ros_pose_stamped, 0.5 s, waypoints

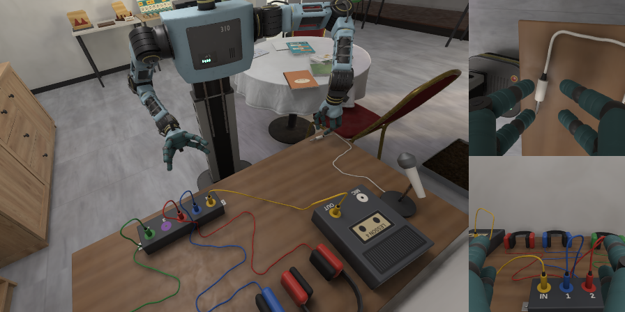R 397 -218 190, 99 16 3, 16 -99 0, 112, tips 19 -66 131, 19 66 131, -19 66 131, -19 -66 131. L 349 369 66, -7 0 -100, 98 21 -7, 25, tips 19 21 131, 19 -20 131, -19 -21 131, -19 21 131. Base. Camera 943 -217 661, -70 20 -69, 35 93 -9
right_pose: {position: {x: 0.3968, y: -0.2184, z: 0.1904}, orientation: {x: -0.695, y: -0.055, z: -0.715, w: 0.058}}
right_gripper: {position: 0.1117}
right_thumb: {thumb_x: 0.0189, thumb_y: -0.0662, thumb_z: 0.1313}
right_index: {index_x: 0.0186, index_y: 0.0662, index_z: 0.1311}
right_middle: {middle_x: -0.0186, middle_y: 0.0663, middle_z: 0.1311}
right_ring: {ring_x: -0.0186, ring_y: -0.0659, ring_z: 0.1310}
left_pose: {position: {x: 0.3489, y: 0.3693, z: 0.0655}, orientation: {x: -0.629, y: -0.777, z: 0.021, w: 0.030}}
left_gripper: {position: 0.0246}
left_thumb: {thumb_x: 0.0188, thumb_y: 0.0205, thumb_z: 0.1313}
left_index: {index_x: 0.0186, index_y: -0.0203, index_z: 0.1312}
left_middle: {middle_x: -0.0186, middle_y: -0.0207, middle_z: 0.1315}
left_ring: {ring_x: -0.0186, ring_y: 0.0207, ring_z: 0.1312}
base: {forward: 0.0000, left: 0.0000, turn_left: 0.000}

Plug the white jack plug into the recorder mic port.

right_pose: {position: {x: 0.3965, y: -0.2183, z: 0.1905}, orientation: {x: -0.695, y: -0.055, z: -0.715, w: 0.058}}
right_thumb: {thumb_x: 0.0188, thumb_y: -0.0655, thumb_z: 0.1309}
right_index: {index_x: 0.0186, index_y: 0.0665, index_z: 0.1308}
right_middle: {middle_x: -0.0186, middle_y: 0.0656, middle_z: 0.1306}
right_ring: {ring_x: -0.0186, ring_y: -0.0658, ring_z: 0.1306}
left_pose: {position: {x: 0.3381, y: 0.3797, z: 0.0555}, orientation: {x: -0.707, y: -0.707, z: -0.012, w: 0.015}}
left_gripper: {position: 0.0245}
left_index: {index_x: 0.0186, index_y: -0.0204, index_z: 0.1312}
left_middle: {middle_x: -0.0186, middle_y: -0.0202, middle_z: 0.1317}
base: {forward: 0.0000, left: -0.0001, turn_left: 0.000}
